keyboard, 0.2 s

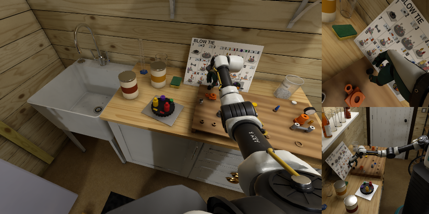R 305 553 686, 0 100 0, -11 0 99, 34, tips 15 22 124, 23 71 125, 6 71 126, -10 40 66, -21 39 59. Base. Head -21 48. Camera 1548, 0 75 67, 100 0 0

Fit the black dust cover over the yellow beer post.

> f10 x1
